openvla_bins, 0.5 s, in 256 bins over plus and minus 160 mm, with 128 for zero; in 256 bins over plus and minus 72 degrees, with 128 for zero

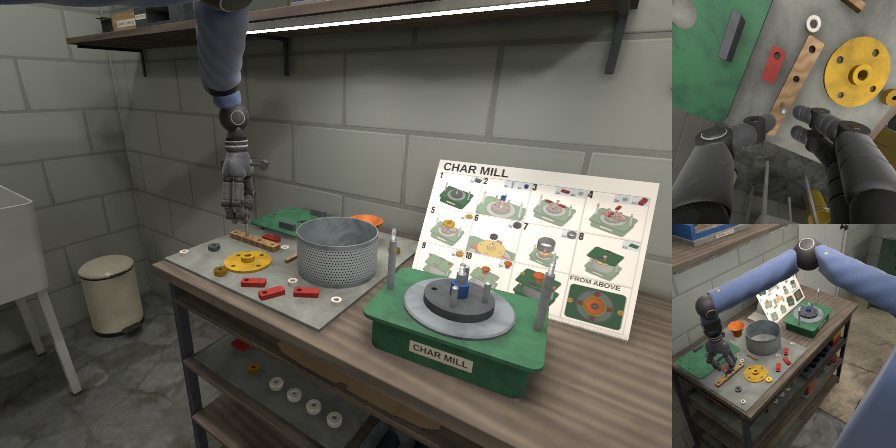R -262 -26 1050, 1 96 30, -20 29 -94, 20, tips 0 -22 176, 15 21 178, -15 20 178. Base. Camera 433, 1 -94 -35

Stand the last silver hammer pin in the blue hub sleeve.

128 145 135 128 128 128 33 128 128 128 128 128 128 128 128 128 128 128 128
